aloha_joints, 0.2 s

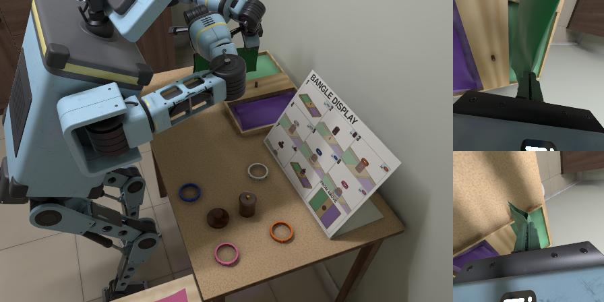R joints 123 -4 -89 85 83 -65 102, 467 201 187, 17 44 -88, 14 88 46, 2. L joints 129 14 -103 68 -102 98 -138, 642 168 182, 18 44 -88, 14 87 46, 2. Torso joints 374. Base. Camera 36 -988 1011, 28 62 -73, 91 -41 1
[2.250, 0.240, -1.798, 1.190, -1.776, 1.712, -2.416, 0.02, 2.139, -0.075, -1.555, 1.484, 1.440, -1.131, 1.782, 0.02, 0.374, 0.000, 0.000, 0.000]

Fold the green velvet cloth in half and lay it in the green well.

[2.250, 0.242, -1.798, 1.191, -1.776, 1.712, -2.416, 0.00, 2.139, -0.078, -1.555, 1.482, 1.440, -1.130, 1.781, 0.00, 0.374, 0.053, 0.014, 0.047]
